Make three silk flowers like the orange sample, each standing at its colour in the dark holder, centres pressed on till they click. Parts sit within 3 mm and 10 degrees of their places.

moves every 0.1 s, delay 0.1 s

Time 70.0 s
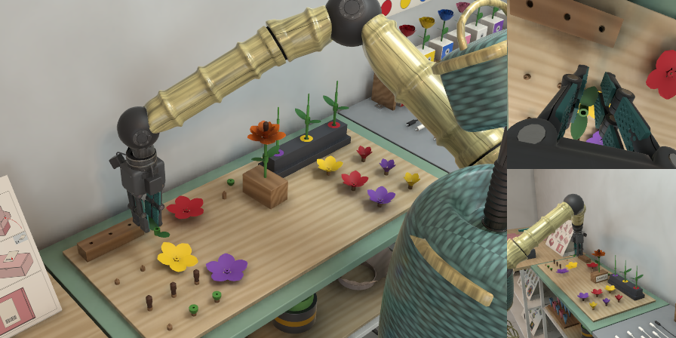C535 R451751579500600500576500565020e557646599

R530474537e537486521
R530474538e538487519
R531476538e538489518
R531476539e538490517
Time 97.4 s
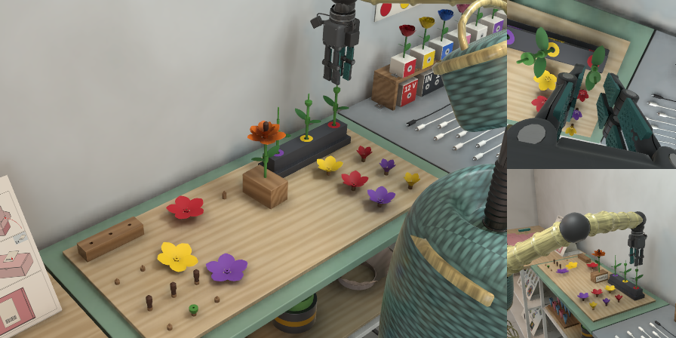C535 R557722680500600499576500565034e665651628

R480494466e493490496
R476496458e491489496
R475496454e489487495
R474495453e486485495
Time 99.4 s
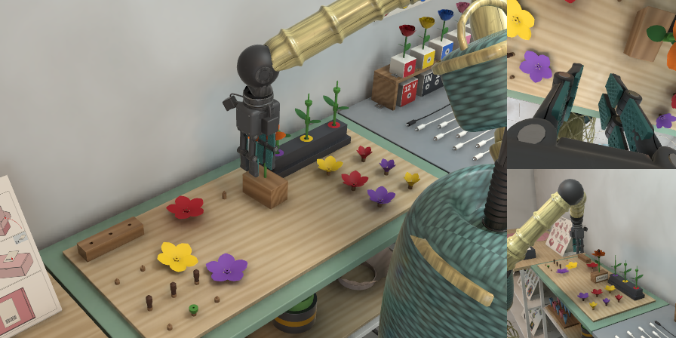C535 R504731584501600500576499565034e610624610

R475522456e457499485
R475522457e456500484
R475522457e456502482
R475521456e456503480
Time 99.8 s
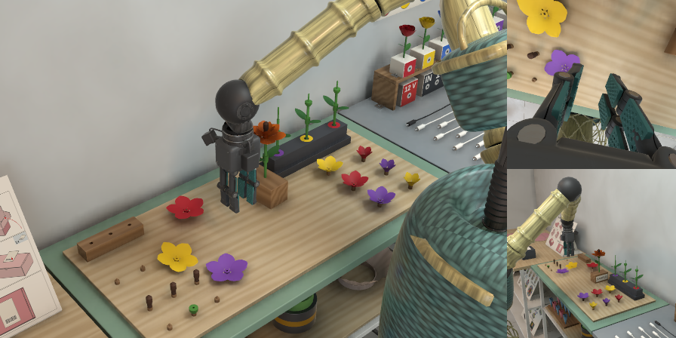C535 R492742562501600500576499565034e590623602

R475521456e456505479
R475521456e456506477
R475522456e457507475
R476522457e458509474
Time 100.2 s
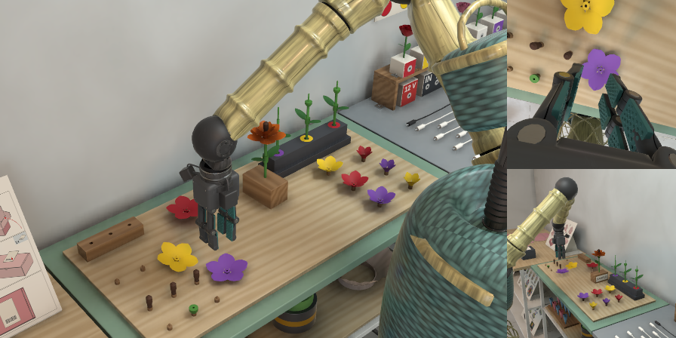C535 R482752543501600500576499565034e571626592

R476521458e460510474
R477520459e462511474
R481520466
R486519475
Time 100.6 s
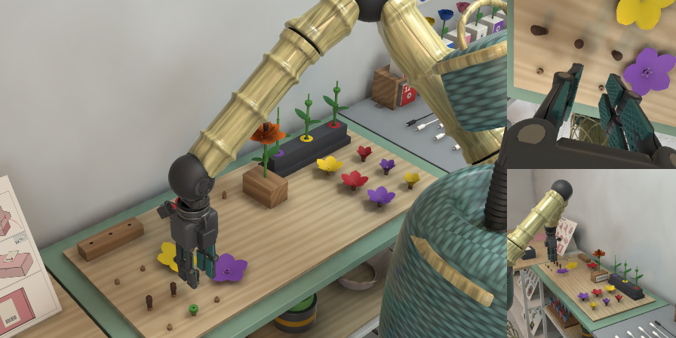C535 R474759529501600500576499565034e555630581

R492518486
R496516494
R498509499
hold
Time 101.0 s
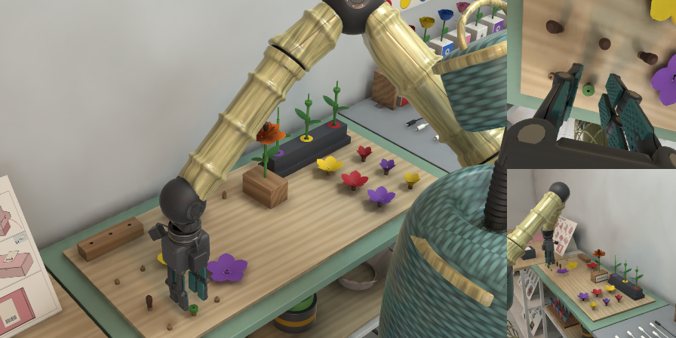C535 R471766525500600500576500565034e549633577

hold
hold
hold
R500506500
R501512499e494508502
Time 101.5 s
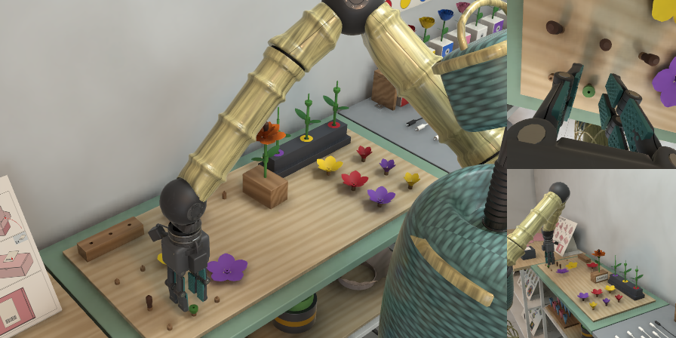C535 R471766525500600500576500565034e549633577

R501514499e493509502
R500511500e495506500
R500506500e497503499
Re499501500
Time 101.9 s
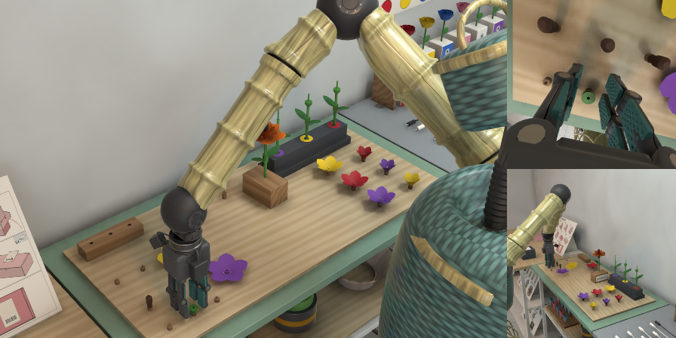C535 R471771525500600500576500565034e547636577

hold
R500500500500500500492
hold
hold
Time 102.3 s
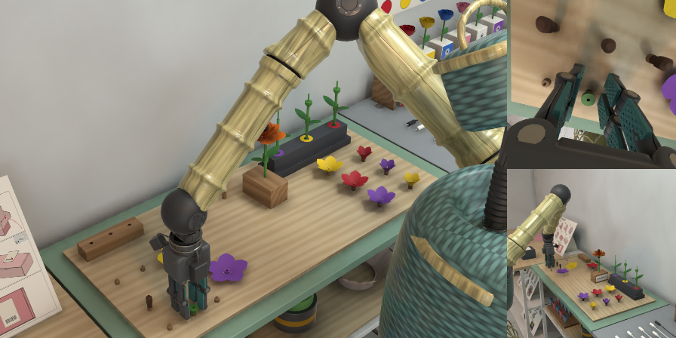C535 R471772525500600500576500565026e546636577

hold
R500499500500500500485
hold
R500500500
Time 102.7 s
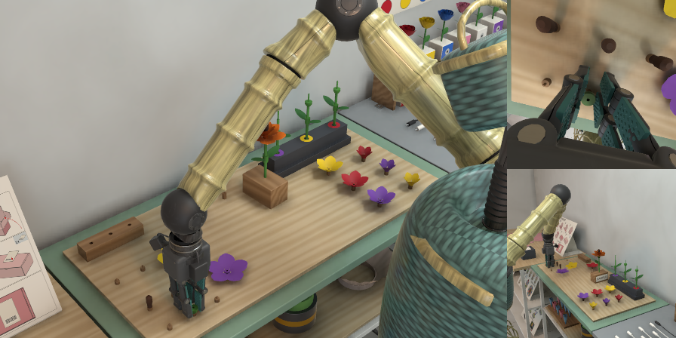C535 R471771525500600500576500565018e547636577

hold
R500500500500500500493
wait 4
R500490501
R501480502
R504476508
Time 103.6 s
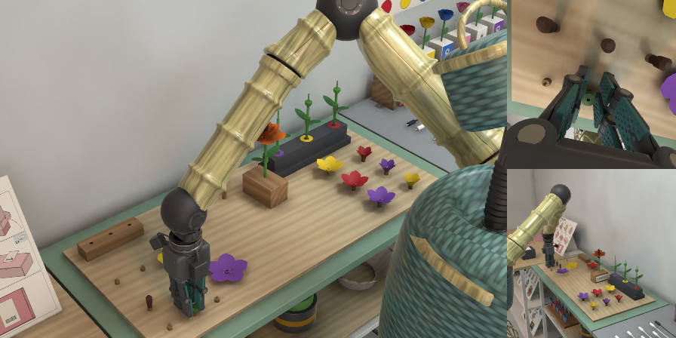C535 R471767525500600500576500565017e549633577

R507478516
R509478527e525492522
R512477535e530494527
R515476540e534493527
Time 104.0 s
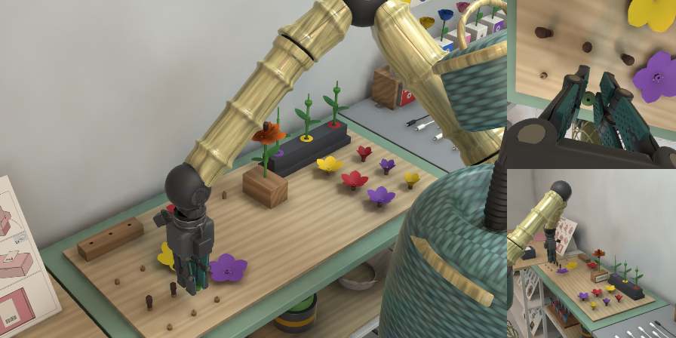C535 R475759534500600499576500565017e560629586

R516475542e537492526
R516476543e537493524
R516477544e536495523
R516478545e536497522
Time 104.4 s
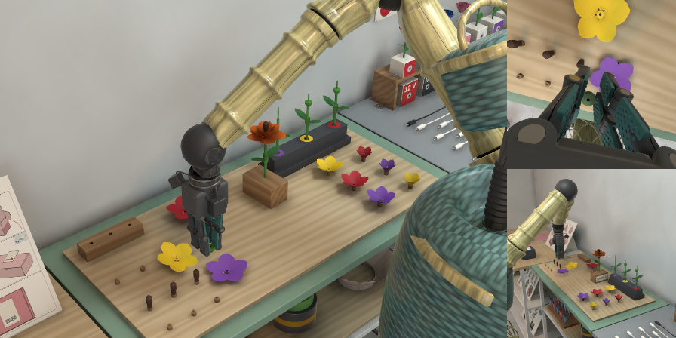C535 R482747555500600499576501565017e576626597

R516478545e536498521
R515478545e535499519
R515478545e535500518
R516479545e534501517
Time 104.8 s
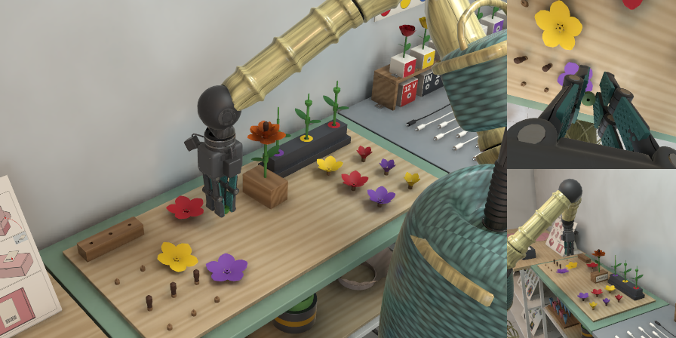C535 R488738572500600499576501565017e593626606

R517479545e534501515
R516479545e532502513
R516478545e531503512
R516479545e529504511
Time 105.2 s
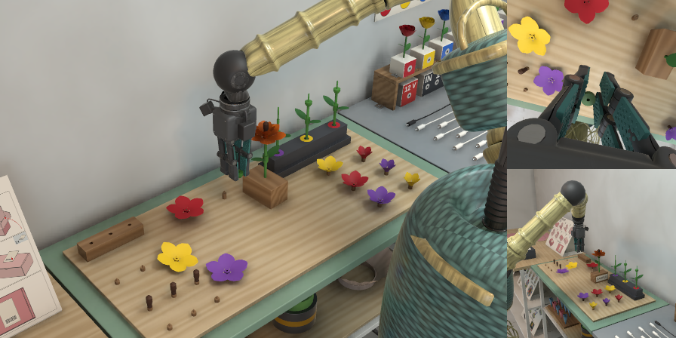C535 R497728594500600499576501565017e608627613

R516479545e527504510
R516479545e526504509
R515479545e524505508
R516484546e522507508
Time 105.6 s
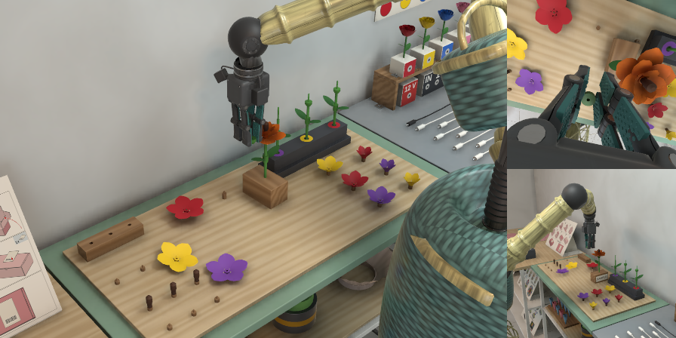C535 R504719614500600499576501565017e620630617

R517489548e520508509
R517496548e518511510
R517502548e515513511
R517505547e513513510
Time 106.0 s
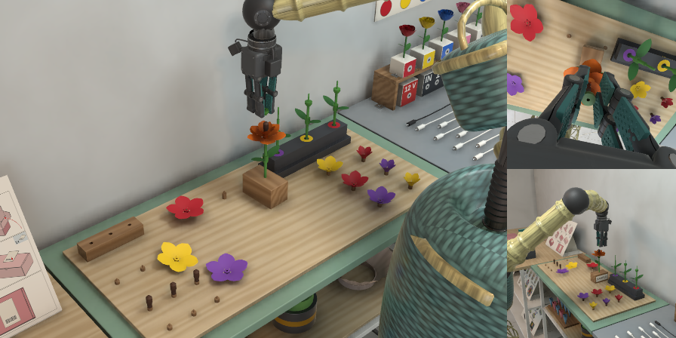C535 R510717633500600499576501565017e628635622

R515506543e511512509
R512508534e508511508
R509510525e505509507
R505513515e502507505
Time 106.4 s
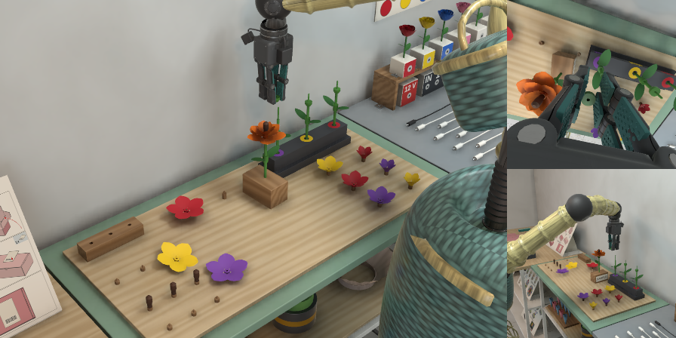C535 R517720651500600499576501565017e632640626

R501514506e499505503
R499508501e499503502
R499502499
R500500499
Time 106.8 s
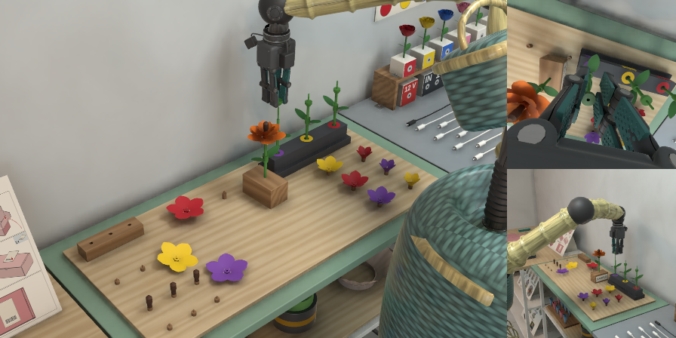C535 R517724653500600499576500565017e632641627

hold
hold
R500503499
R500507499
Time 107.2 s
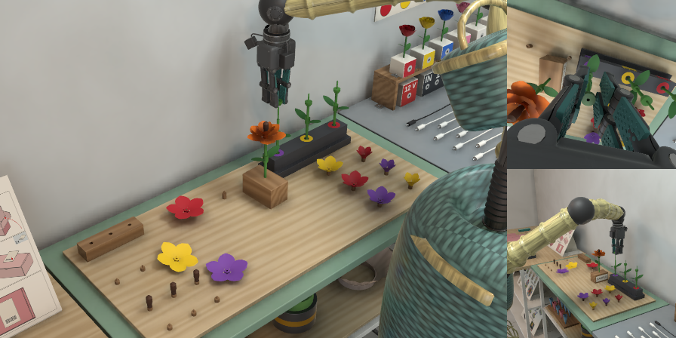C535 R518725653500600499576500565017e632641627

R500509499
R500509499
R500512499
R500515500
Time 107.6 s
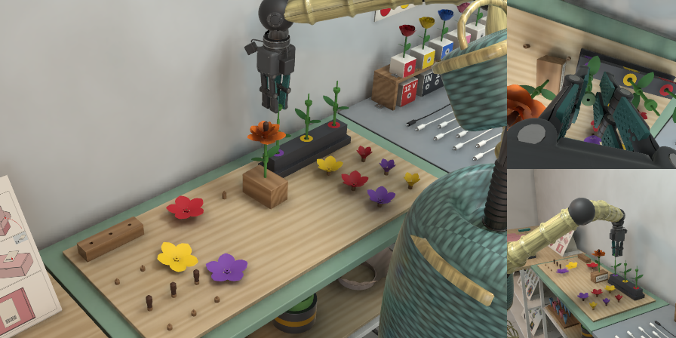C535 R518730653500600499576500565017e631643628

R499515500
R499512500e499506503
R500506499e500505503
hold
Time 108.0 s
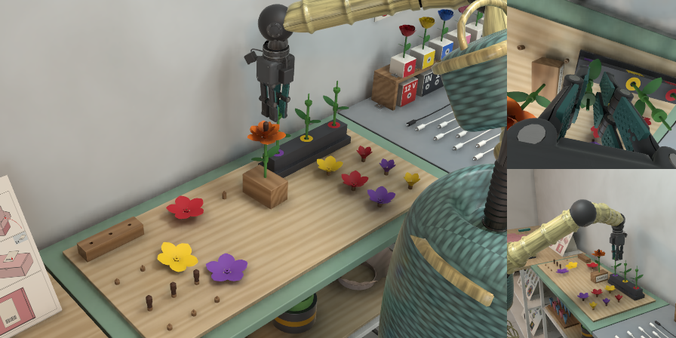C535 R518735653500600499576500565017e631645629

hold
hold
R500500500500500500514
R500500500
hold
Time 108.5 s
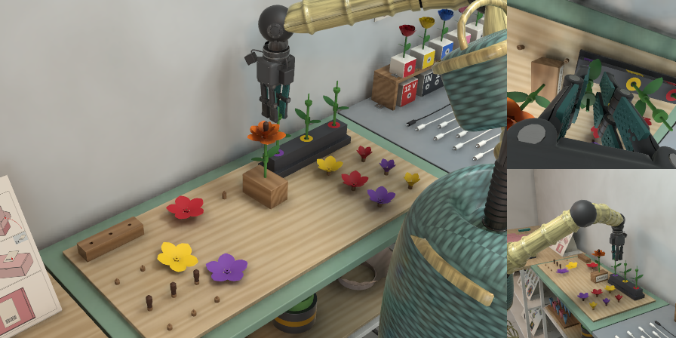C535 R518735653500600499576500565022e631645629

hold
R499498499
R500490499
R500480499
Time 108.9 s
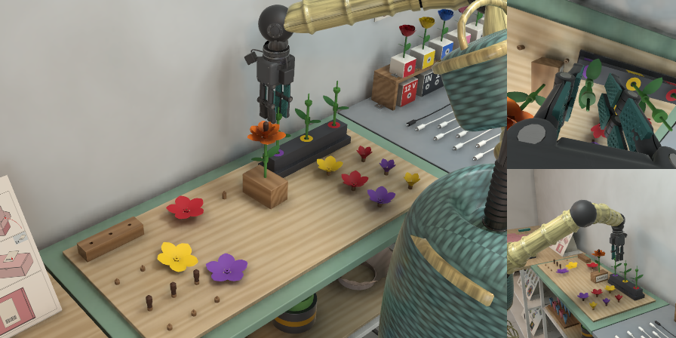C535 R518733653500600499576500565032e631644629

R499473498
R496472494500500500540e501491494
R491479487501500501540e498493495
R486487479501499501540
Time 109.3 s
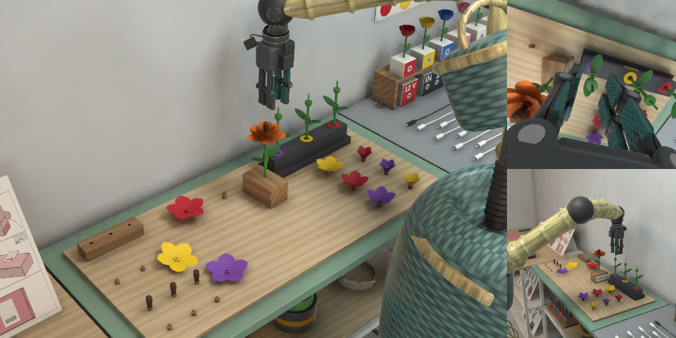C535 R516723650499600500576501565050e631640626

R480491469501499502540
R475491462501499503533e485489492
R472491457501499503500e482489491
R471493456500499503500e480489490
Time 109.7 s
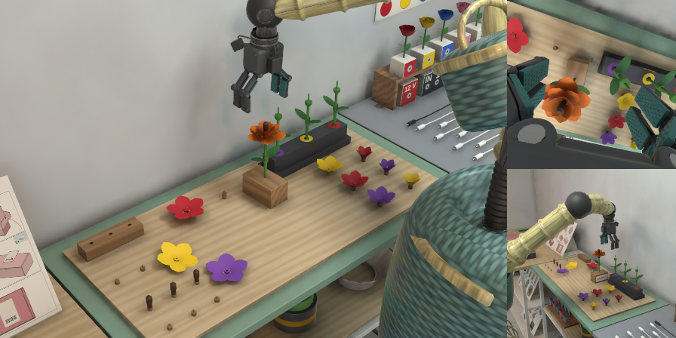C535 R506719635496600502575502566106e625635622

R471498456500499504500e478490490
R471504456501499504500e477491490
R472511457501498504500e475494491
R473519459501498503500e473497492
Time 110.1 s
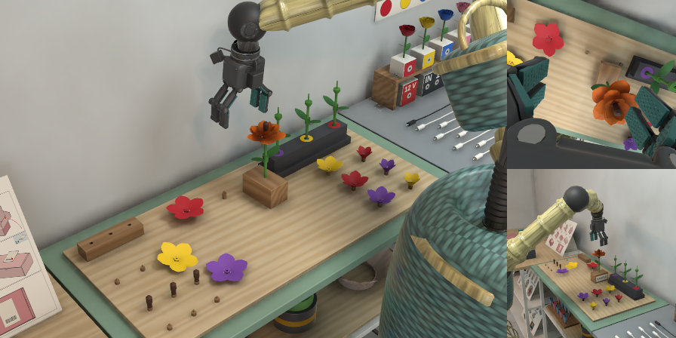C535 R493720616491600503574505567106e614631617

R474526461501499504500e471500493
R475530463500499504500e471501493
R476531464500499504500e469502493
R476532464501499504500e468503492
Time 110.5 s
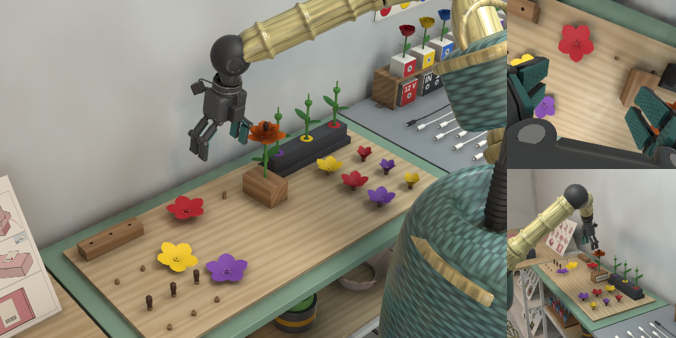C535 R481734597486599504572507569106e601631614

R477532465501498504500e467504490
R477533465501498504500e465504488
R477533465501499504500e464504486
R476532465501499504500e463505484
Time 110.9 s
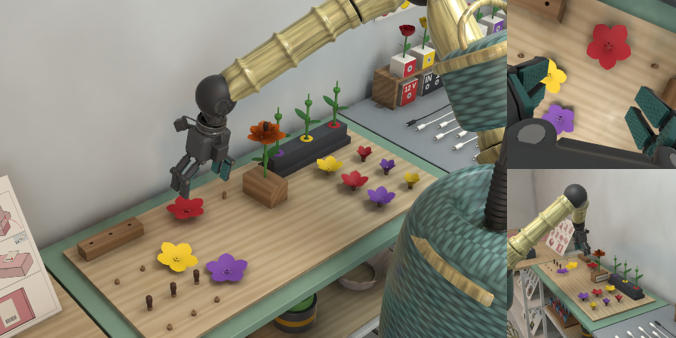C535 R472747584481598506571509570106e585632608

R477532465501499504500e462506482
R478531467501499504500
R481529473501499503500
R484527480500499502500
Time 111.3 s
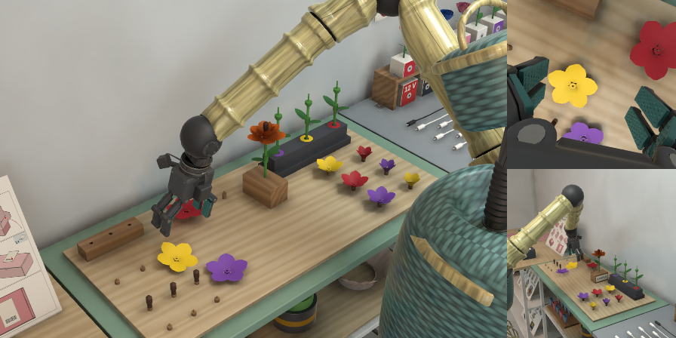C535 R463760570477597507569511571106e569634599

R489522489500499502500e481510494
R493516496
R497509499
hold
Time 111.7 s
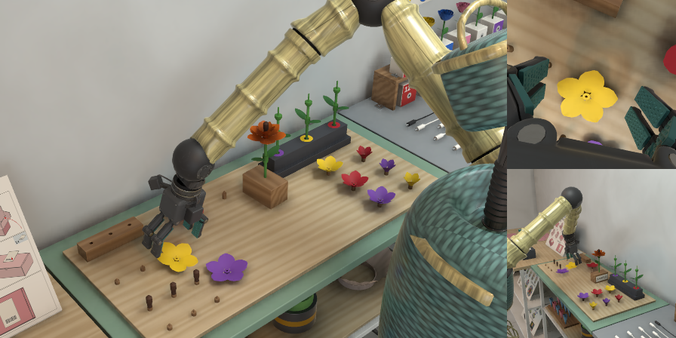C535 R459768567475597507568513572106e562638597

hold
hold
hold
hold
R498505501
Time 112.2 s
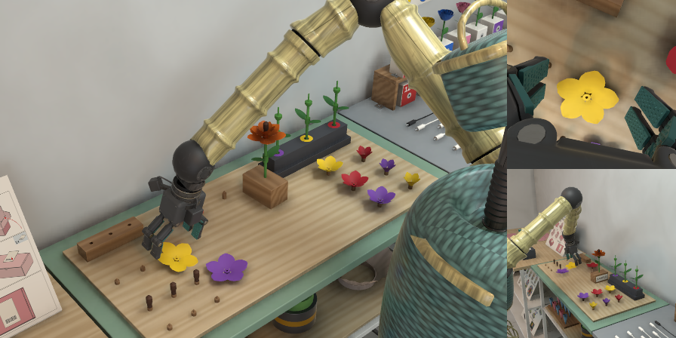C535 R459768567475597507568513572106e562638597

R497511502
R496513502
R497510501
R499505500
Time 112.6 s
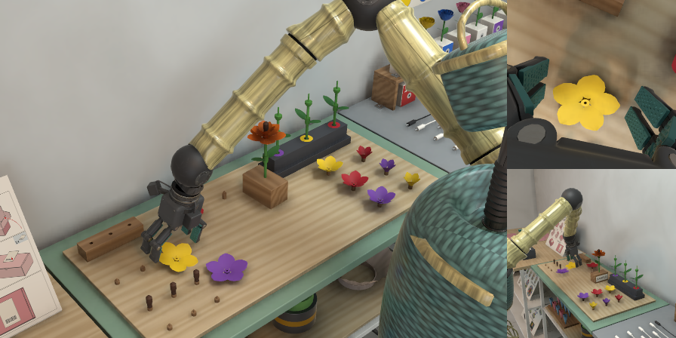C535 R458772568475597507568513572106e559640597

hold
hold
R500500499500500500491
hold
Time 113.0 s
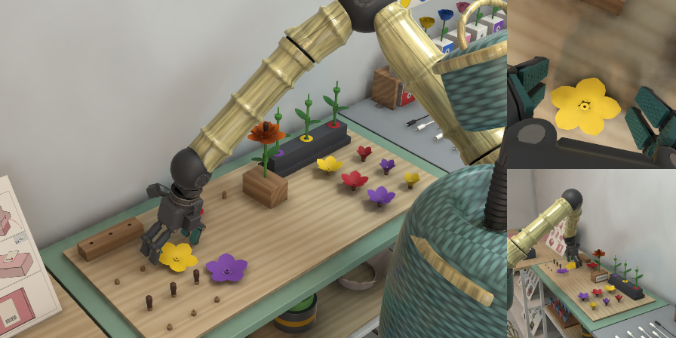C535 R458773568475597507568513572098e559640597

R500500500
hold
R500500500500500500487
hold
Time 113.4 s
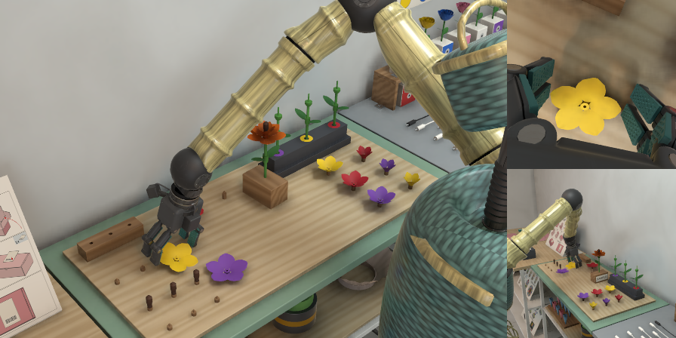C535 R458773568475597507568513572090e559640597

hold
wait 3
R503490500e508497504
R507480502
R512473510500499499500
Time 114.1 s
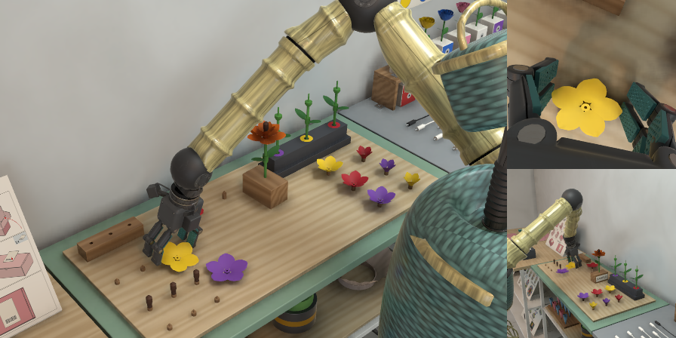C535 R458770568475597507568513572090e562639598

R516471519499498498500
R520469527499498498500e538494524
R523467532499498498500e542495525
R524464533499498497500e543496523
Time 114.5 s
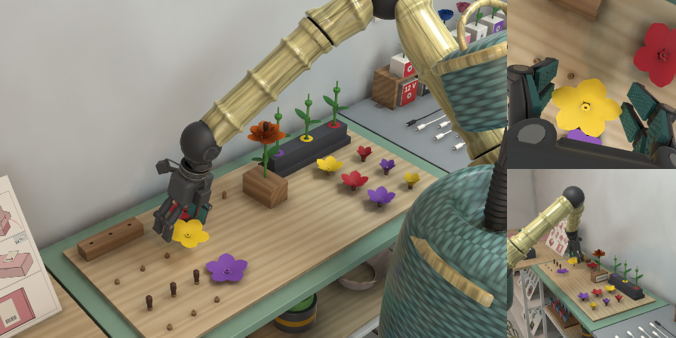C535 R466757577476597505567512574090e578635606

R524464533499497496500e542497520
R524465533499497496500e540497517
R524465533500498497500e539497515
R524465534500498497500
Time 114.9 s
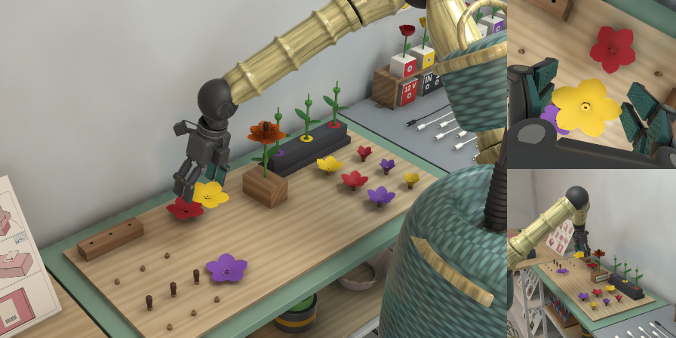C535 R477742592481598503564510576090e596633614

R524465534499497497500
R524465534499497497500e536500510
R525466535500498497500e534502509
R526470537500498497500e532502508
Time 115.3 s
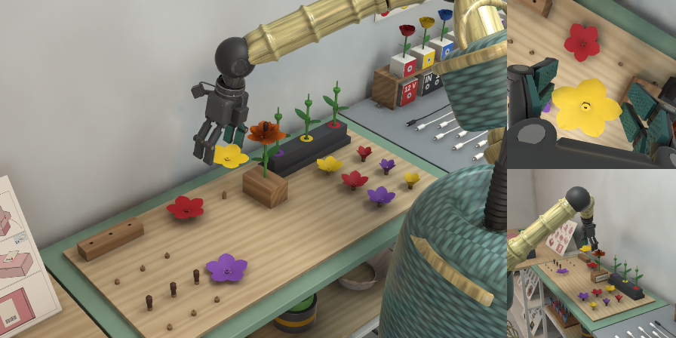C535 R489725608484599501561509579090e613633619

R526474539499497497500e530503508
R528483541499497496500e529507509
R530491543500498496500e528510510
R531497544500498497500e527512510
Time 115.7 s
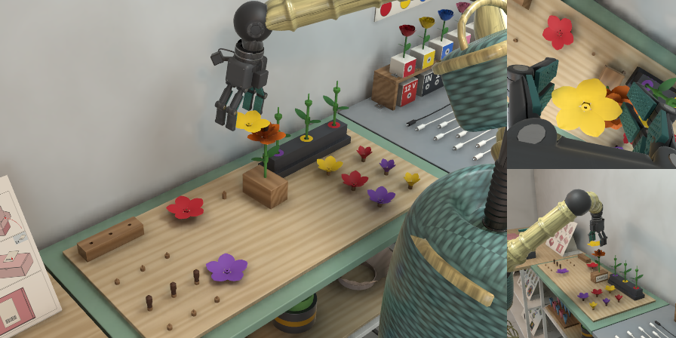C535 R500717623488599499558508581090e626637623

R531500545500497497500e525512510
R532503545500497497500e523514510
R531505544500498497500e522514509
R531505544500498497500e520514508
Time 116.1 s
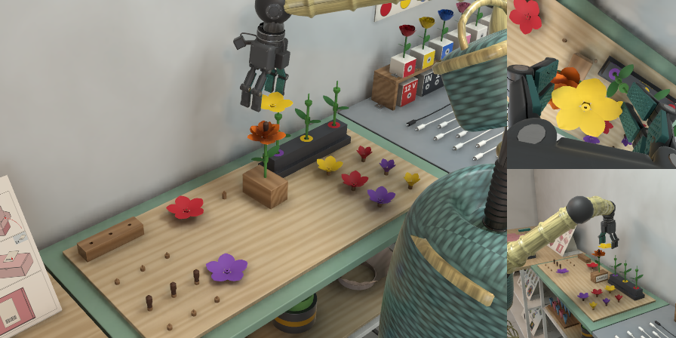C535 R513717643492600498555506583090e637643628

R531504544500498497500e518512507
R530504542500498497500e516512506
R528505539500498497500e513511505
R523507532500498497500e509510504
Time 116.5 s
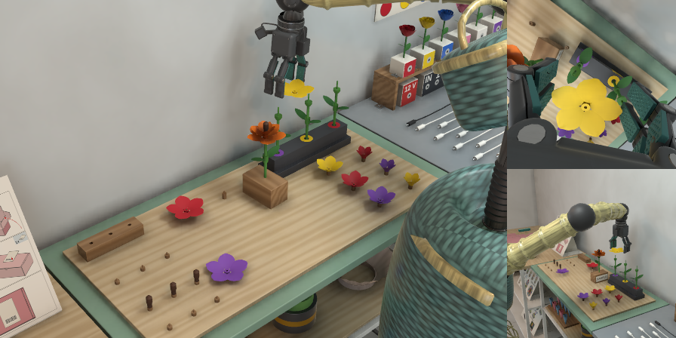C535 R527719662496600497552505585090e645648631

R517508524500498498500
R510511514
R504513506
R501509501
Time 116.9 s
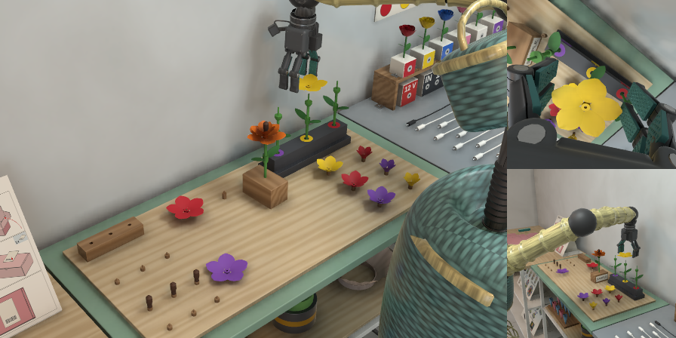C535 R533725671498600496551505586090e647651632

hold
hold
hold
R499504500
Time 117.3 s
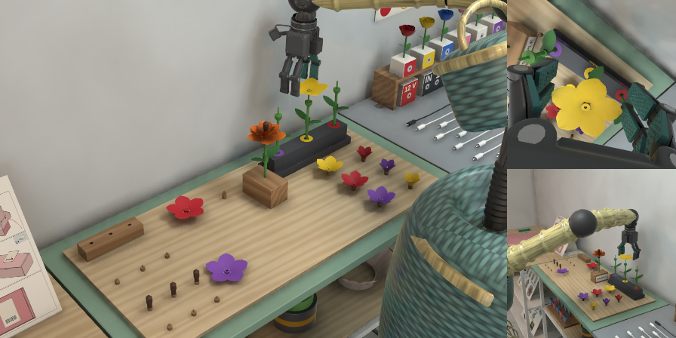C535 R534725671498600496551504586090e647652632

R499508499
R499510499
R500510499
R500511499
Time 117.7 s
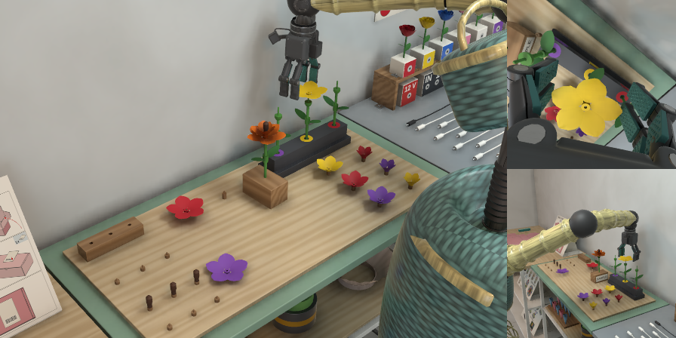C535 R533729671498600496551504586090e646653633

R500511500e500506504
R500507500e500505503
Re500502501
hold
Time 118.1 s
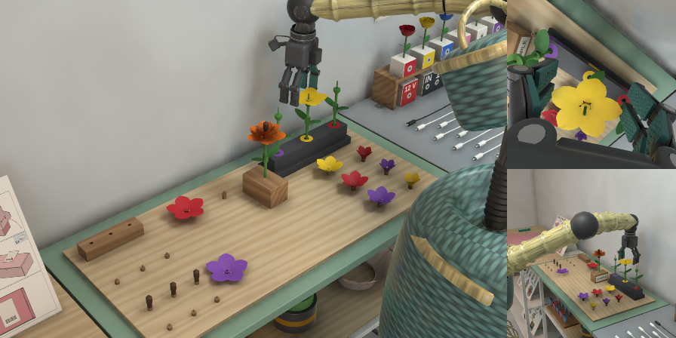C535 R534733671498600496551504586090e646654633

R499499499
hold
R500499499500500500514
R500499499
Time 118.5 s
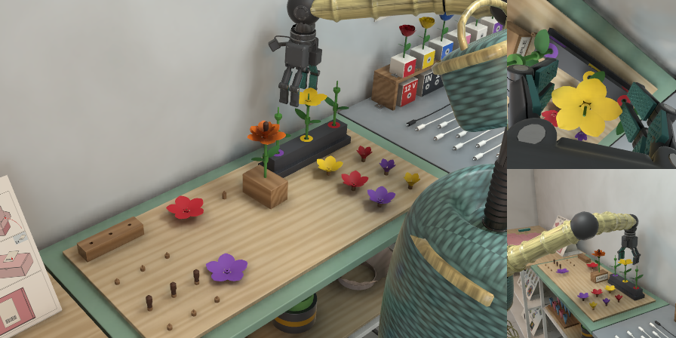C535 R534733671498600496551504586093e647654633

hold
hold
R499498500
R499490499
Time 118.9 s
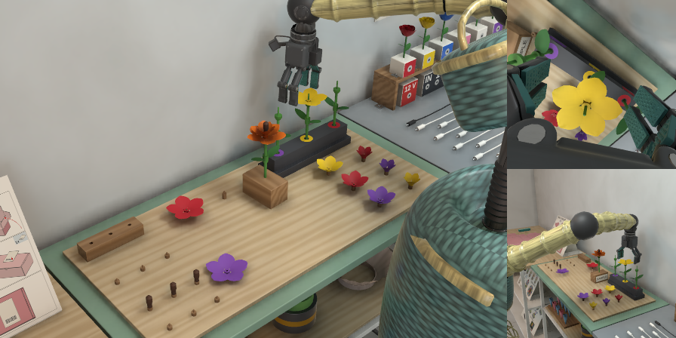C535 R533732671498600496551504586104e646654633

R499482496500501500500
R496481488500503499497
R493485479500505499500e497490495
R488490470500508499500e496490495
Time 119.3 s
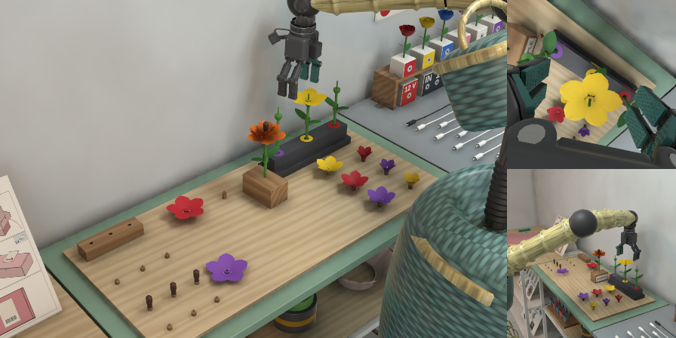C535 R532726668498600496553504584101e646650631

R485492462500511500500e494486493
R483493454500513500500e491482490
R482493450500514499500e488481489
R481493450500514499500e485480488
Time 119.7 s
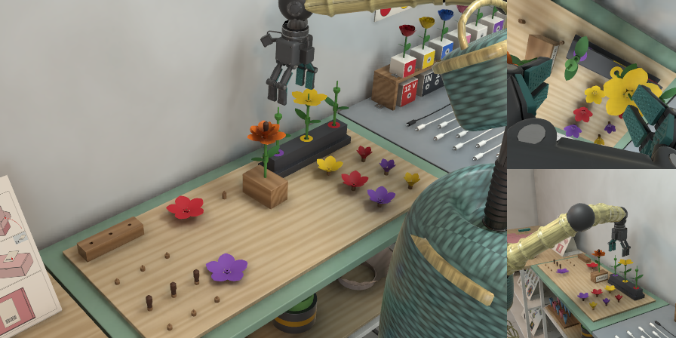C535 R525722648498600498569503572101e642643627

R481495450500514500500e483480488
R481498450499514500500e482480487
R481501450499514500500e479481487
R481504450499514500500e476482486
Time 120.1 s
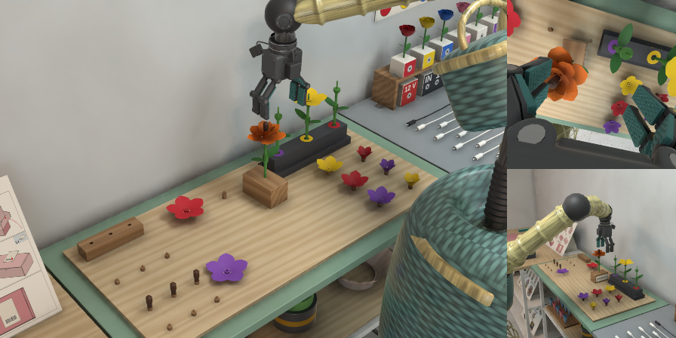C535 R518721629499600498582502558101e634633621

R481507450500514500500e474482485
R481511451500514500500e471483484
R482515452499514500500e469485484
R483521455499514499500e467488484
